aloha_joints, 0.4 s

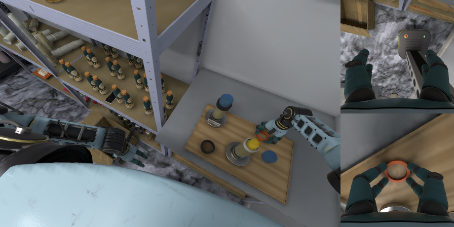R joints 54 37 -79 43 -102 62 -45, 532 -376 28, 0 0 -100, -63 -78 0, 40, tips 19 -28 131, 19 28 131, -19 28 131, -19 -29 131. L joints 21 76 -82 138 32 -67 164, 199 239 82, 0 0 -100, 0 -100 0, 112, tips 19 66 131, 19 -66 131, -19 -66 131, -19 66 131. Torso joints 894. Base. Camera 117 21 727, 48 16 -86, 31 -95 0
[0.374, 1.320, -1.433, 2.409, 0.556, -1.167, 2.864, 1.00, 0.019, 0.066, 0.131, 0.019, -0.066, 0.131, -0.019, -0.066, 0.131, -0.019, 0.066, 0.131, 0.941, 0.643, -1.373, 0.751, -1.783, 1.077, -0.778, 0.36, 0.019, -0.028, 0.131, 0.019, 0.028, 0.131, -0.019, 0.028, 0.131, -0.019, -0.029, 0.131, 0.894, 0.000, 0.000, 0.000]

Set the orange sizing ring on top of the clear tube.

[0.375, 1.318, -1.433, 2.408, 0.558, -1.168, 2.863, 1.00, 0.019, 0.066, 0.131, 0.019, -0.066, 0.131, -0.019, -0.066, 0.131, -0.019, 0.066, 0.131, 0.940, 0.637, -1.372, 0.743, -1.782, 1.075, -0.781, 0.14, 0.018, -0.011, 0.127, 0.019, 0.005, 0.124, -0.019, 0.005, 0.124, -0.019, -0.005, 0.124, 0.894, 0.000, 0.000, 0.000]
